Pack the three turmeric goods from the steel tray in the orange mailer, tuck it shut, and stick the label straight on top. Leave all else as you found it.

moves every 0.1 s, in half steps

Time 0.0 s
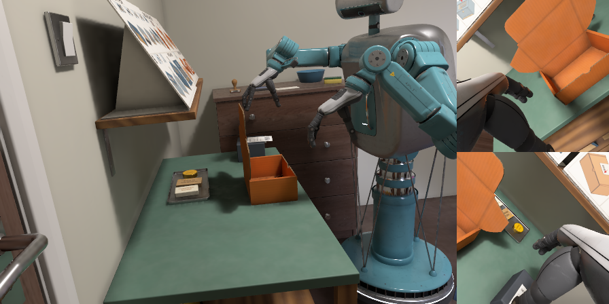C517 R524553575500600500401500488096t515488623i521606624m504606625e550516650 L562564482500600500599500512096t515512623i521394624m504394625e635565466

hold
R498500499
R493496493500496500500
R484492484498490499500e499514494
R473488476496482499500e499526487
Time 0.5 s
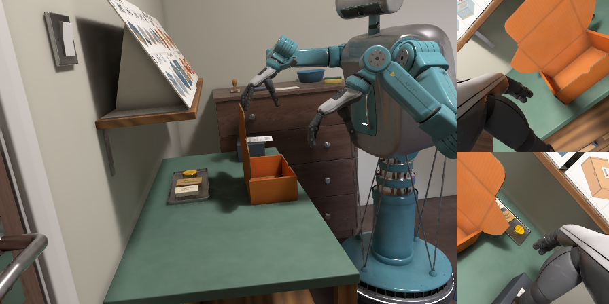C517 R523552573500600500401500485096t515488623i521606624m504606625e550517649 L562564482500600500599500512096t515512623i521394624m504394625e635565466

R462488471496476499500e500532483
R449488469496474499500e501536478
R438492474494472501500e502544477
R429500482495470504500e504550476
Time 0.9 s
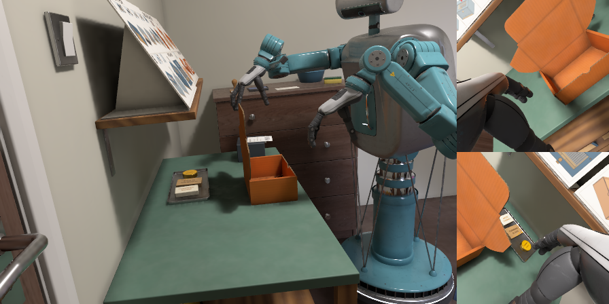C517 R512549567502600497406500466096t515488623i521606624m504606625e550525645 L562564482500600500599500512096t515512623i521394624m504394625e635565466

R423514495497470505500e507552476
R421530505499470504500e510552475
R422548514499472504500e512552476
R431562522502476504500e513552478
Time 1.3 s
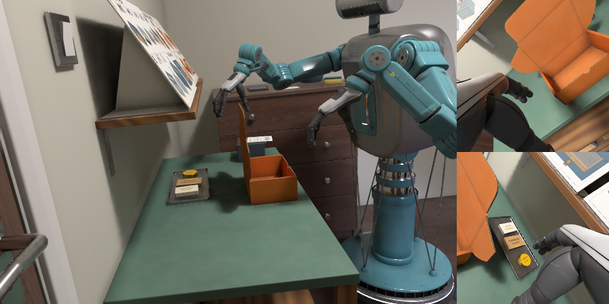C517 R495555567501600496416498446096t515488623i521606624m504606625e552535639 L562564482500600500599500512096t515512623i521394624m504394625e635564466

R443572526503480502500e514548480
R457576526503482502500e514542483
R468570524505484503500e514534488
R481556521506488502500e511524491
